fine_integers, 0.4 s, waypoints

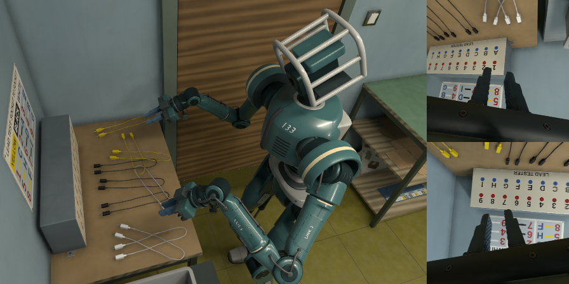R 493 -367 229, 88 -8 -48, -6 96 -28, 22. L 529 101 254, 69 -32 -64, 48 87 8, 22. Base. Camera 650 713 1176, -28 -66 -70, -94 32 8
49283,-36746,22864,-2335,20640,-2561,2175,52896,10089,25404,6093,21927,-1743,2195,0,0,0

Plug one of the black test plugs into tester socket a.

44927,-32122,15664,-92,24228,-110,2175,51253,11483,22604,4876,23557,-1977,2195,-60,-88,-11
